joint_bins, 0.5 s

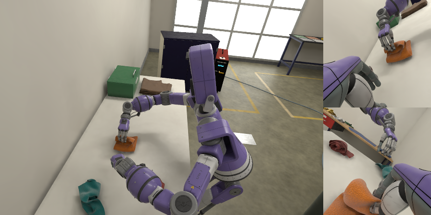R joints 85 44 -68 75 126 -62 -80, 530 -113 71, 1 36 -93, 1 93 36, 4, tips 14 34 125, 22 53 126, 5 53 128, -13 48 122. L joints 90 67 -71 110 98 -42 -28, 495 170 133, 11 -18 -98, -49 85 -21, 36, tips 15 -21 124, 21 -72 125, 4 -73 126, -13 -73 121. Torso joints 418. Base. Camera 318 872 991, -1 -84 -54, -99 -5 9

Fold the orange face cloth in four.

118 127 131 107 145 119 98 0 128 128 128 128 128 128 128 128 128 128 128 128 128 128 128 128 128 128 128 97 128 128 128 128 128 128 128 128 128 128 128 128 128 128 128 128
